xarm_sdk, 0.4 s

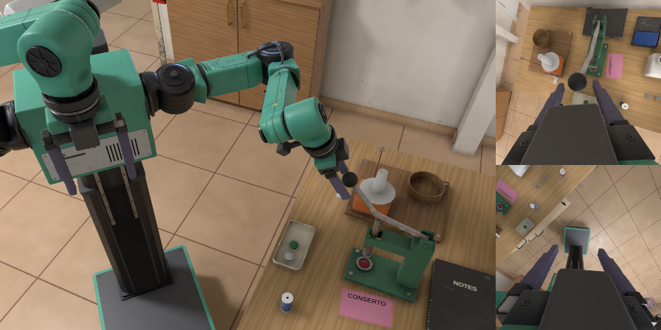R 392 9 1347, 0 0 -100, 0 -100 0, 80. L 378 488 1126, 7 46 -88, 88 -45 -17, 56. Camera 910 47 1850, -65 26 -71, 37 93 0
right.set_servo_cartesian([391.8, 8.5, 1347.3, 179.9, 0.2, 0.0])
right.set_gripper_position(850)
left.set_servo_cartesian([378.1, 487.7, 1126.5, -169.2, -25.8, 58.2])
left.set_gripper_position(598)

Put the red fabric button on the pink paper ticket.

right.set_servo_cartesian([390.3, 7.8, 1347.7, 180.0, 0.0, 0.0])
left.set_servo_cartesian([368.3, 460.2, 1044.8, -170.3, -30.4, 58.2])
left.set_gripper_position(471)
